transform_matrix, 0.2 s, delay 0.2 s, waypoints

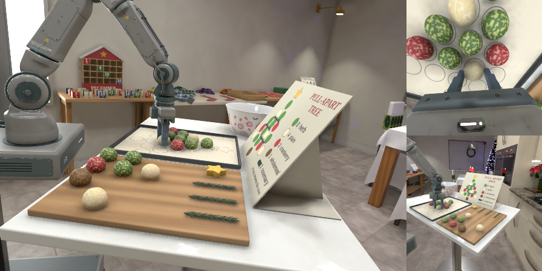R 474 -44 23, -1 -1 -100, 19 -98 0, 48. Base. Camera 412 -912 303, 22 93 -28, 97 -20 10
matrix: 0.982 0.187 -0.006 0.474 0.187 -0.982 -0.005 -0.044 -0.007 0.004 -1.000 0.023; gripper: 0.048
base: 0.000 0.000 0.000

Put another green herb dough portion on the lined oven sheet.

matrix: 0.982 0.187 -0.005 0.474 0.187 -0.982 -0.005 -0.044 -0.006 0.004 -1.000 0.031
